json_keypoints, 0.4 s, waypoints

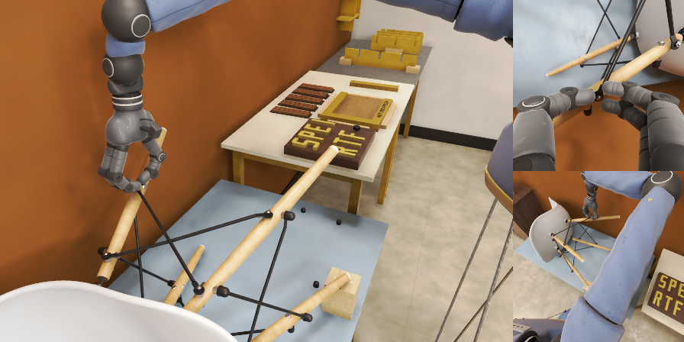R 907 -246 397, 2 12 -99, 65 76 10, 9, tips 0 -17 159, 15 14 160, -15 15 160. Base. Camera 686 528 889, -5 -86 -51, -100 6 0
{"arm": {"points": [904.0, -259.9, 515.8, 897.7, -256.8, 395.1, 916.4, -234.9, 398.2], "thumb": [0.0, -16.5, 158.8], "index": [15.2, 14.4, 159.9], "middle": [-15.2, 15.5, 160.5]}, "base": [0.0, 0.0, 0.000]}

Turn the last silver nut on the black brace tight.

{"arm": {"points": [913.9, -263.8, 515.4, 907.1, -265.9, 394.8, 905.3, -237.0, 397.9], "thumb": [0.0, -16.9, 158.8], "index": [15.2, 14.7, 160.0], "middle": [-15.2, 15.2, 160.3]}}
